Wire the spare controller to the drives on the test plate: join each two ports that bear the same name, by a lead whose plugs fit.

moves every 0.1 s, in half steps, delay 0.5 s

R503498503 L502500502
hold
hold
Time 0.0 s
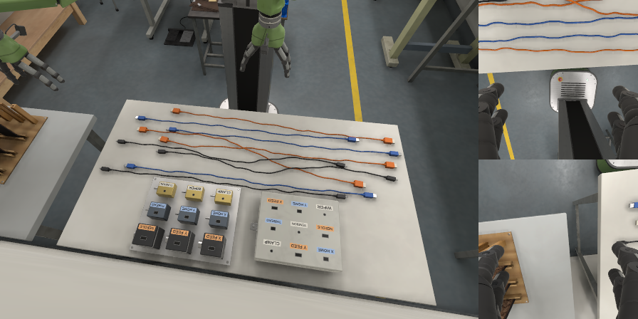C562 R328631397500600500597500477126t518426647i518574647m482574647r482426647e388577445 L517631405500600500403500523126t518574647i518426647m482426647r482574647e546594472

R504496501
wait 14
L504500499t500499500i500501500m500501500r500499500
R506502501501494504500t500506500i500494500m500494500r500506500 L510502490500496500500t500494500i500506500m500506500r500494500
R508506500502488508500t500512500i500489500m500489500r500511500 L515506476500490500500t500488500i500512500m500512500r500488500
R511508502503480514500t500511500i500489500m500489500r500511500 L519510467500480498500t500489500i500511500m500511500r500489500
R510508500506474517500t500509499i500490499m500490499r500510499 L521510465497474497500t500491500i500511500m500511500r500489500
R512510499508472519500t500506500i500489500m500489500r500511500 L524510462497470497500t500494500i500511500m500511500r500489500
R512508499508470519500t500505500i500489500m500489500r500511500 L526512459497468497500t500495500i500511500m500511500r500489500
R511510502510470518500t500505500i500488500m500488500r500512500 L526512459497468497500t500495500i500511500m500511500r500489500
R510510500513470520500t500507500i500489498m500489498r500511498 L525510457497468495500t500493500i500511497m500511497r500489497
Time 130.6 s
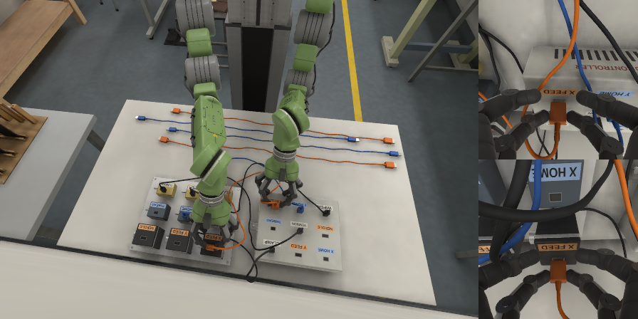C562 R475662274492587451599500484036t518474631i518526631m482515646r482484646e470615381 L521666303492586450599501485036t518526630i518474631m482476646r482523646e547646401

hold
Rm500507500r500495500 Lm500501500
Rm500512500r500492500
Rm500515499r500490500
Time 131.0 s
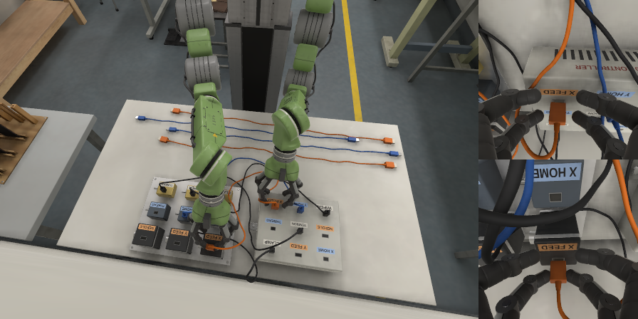C562 R475662274492587451599500484036t518474631i518526631m482515646r482484646e470615381 L521666303492586450599501485036t518526630i518474631m482476647r482524646e547646401

Rm500509500r500494500
Rm500498500r500501500
Rm500494501
R501496504m500494501r500504500
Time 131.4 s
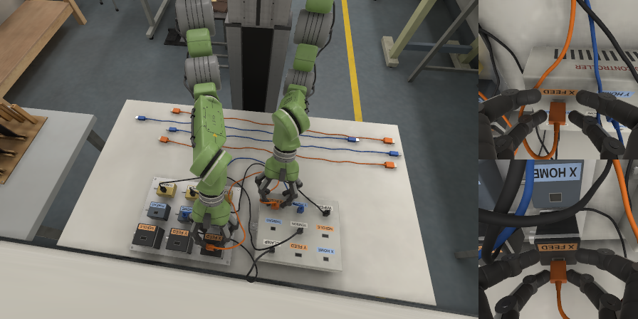C562 R475662274492587451599500484036t518474631i518526631m482518646r482482646e470615381 L521666303492586450599501485036t518526631i518474631m482478646r482521647e547646401

Rm500496500r500502500
hold
hold
R496492501 L498492500500500498500
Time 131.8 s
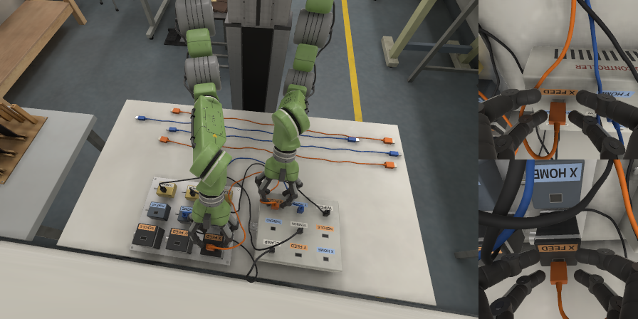C562 R475663274492587451599500484036t518474631i518526631m482525646r482477646e470615381 L521666303492586450599501485036t518526631i518474631m482479646r482521647e547646401

R496484499500498498500 L498484498502500498500
R498478498 L498478498
R500480500498498500500 L500478498
R500484500 L500486500
R502490502 L500492500
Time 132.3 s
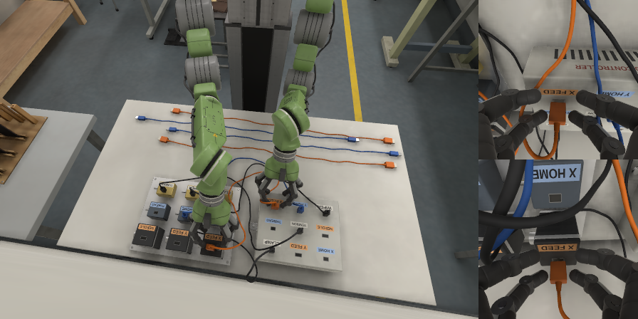C562 R475662274492587451599500484035t518474631i518526631m482522646r482479646e470615381 L521666303492586450599501485036t518526630i518474631m482479646r482521647e547646401

R500492502 L500494502
hold
hold
hold
